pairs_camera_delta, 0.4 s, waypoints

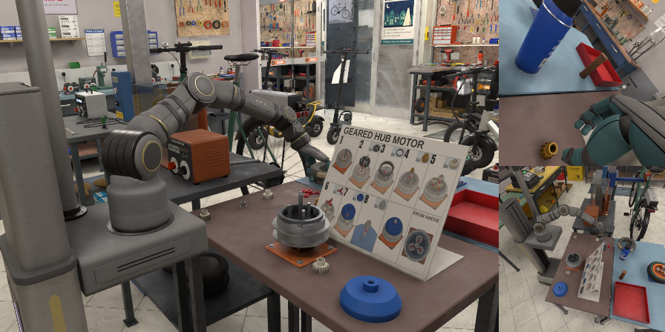R 213 41 1301, 3 96 29, 92 8 -38, 30, tips 12 18 105, 18 60 105, 4 61 105. Base. Camera 520, -4 -96 -29

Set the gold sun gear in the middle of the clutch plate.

position x=+3 y=+61 z=+16 rotation rx=+0.1 ry=+1.1 rz=-0.4 grip=+1 thumb thumb_x=+0 thumb_y=+0 thumb_z=+0 index index_x=+0 index_y=+0 index_z=+0 middle middle_x=+0 middle_y=+0 middle_z=+0 | base forward=+0 left=+0 turn_left=+0.0
